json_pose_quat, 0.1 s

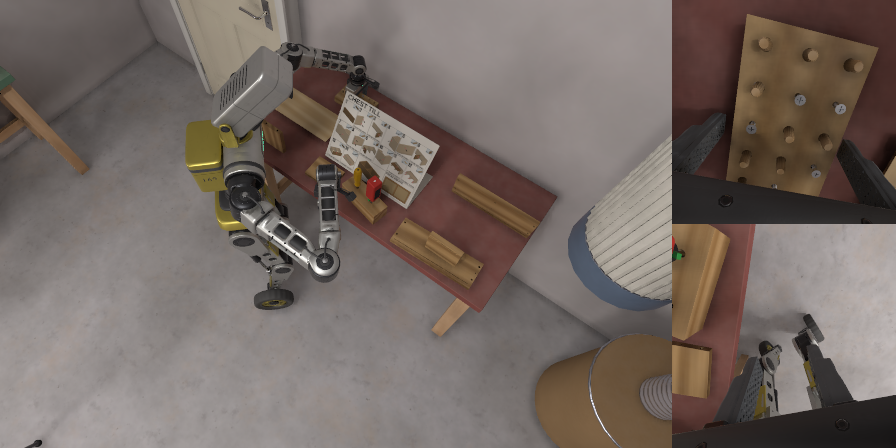R 301 -148 211, 0 0 -100, -33 -94 0, 45. L 495 466 26, 0 0 -100, -71 -70 0, 110. Base. Camera 255 -874 1580, 4 43 -90, 99 -13 -2
{"right": {"position": [0.301, -0.148, 0.211], "rotation": [0.001, 0.985, -0.170, 0.000], "gripper": 0.045}, "left": {"position": [0.495, 0.466, 0.026], "rotation": [0.002, 0.923, -0.384, -0.001], "gripper": 0.110}, "base": [0.000, 0.000, 0.000]}

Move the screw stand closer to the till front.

{"left": {"position": [0.496, 0.464, 0.018], "rotation": [0.001, 0.923, -0.384, -0.001]}}
